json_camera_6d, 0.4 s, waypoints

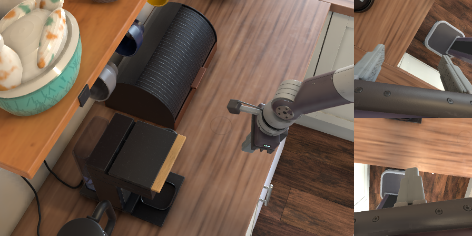R 169 67 1217, -25 46 85, 9 -86 50, 0. L 58 384 981, 1 26 96, 100 5 -2, 94. Camera 1382, -4 -55 -83
{"right": {"position": [0.169, 0.067, 1.217], "rotation": [-0.963, -0.206, -0.176, 0.094, -0.864, 0.495], "gripper": 0.000}, "left": {"position": [0.058, 0.384, 0.981], "rotation": [0.050, -0.964, 0.263, 0.999, 0.046, -0.020], "gripper": 0.094}}

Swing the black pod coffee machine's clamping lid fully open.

{"right": {"position": [0.097, 0.085, 1.237], "rotation": [-0.873, -0.227, -0.431, 0.043, -0.917, 0.397], "gripper": 0.000}, "left": {"position": [0.058, 0.384, 0.981], "rotation": [0.050, -0.964, 0.262, 0.999, 0.047, -0.020], "gripper": 0.094}}
